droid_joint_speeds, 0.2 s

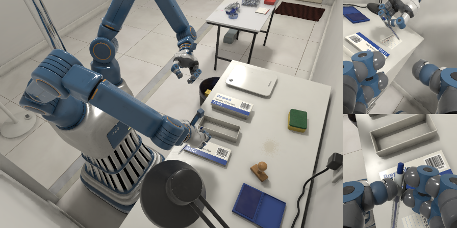R joints -15 47 -14 79 38 54 3, 584 5 942, 9 65 -76, 95 -29 -14, 5, tips 0 -14 106, 16 14 110, -15 14 110. L joints 33 19 1 122 68 67 -30, 433 202 998, 44 -86 -24, -74 -50 45, 29, tips 0 25 114, 15 -26 116, -15 -26 116. Torso joints 100. Camera 782 -405 1584, -38 53 -76, 85 51 -7

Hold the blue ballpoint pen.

[0.05, -0.17, 0.11, 0.39, 0.60, -0.06, 0.01, 1.00, 0.000, 0.000, 0.000, 0.000, 0.000, 0.000, 0.005, -0.005, -0.006, -0.12, 0.12, 0.02, -0.03, -0.07, -0.12, 0.26, 0.74, 0.000, 0.001, -0.002, 0.000, -0.002, 0.000, 0.000, -0.002, 0.000, -0.001]
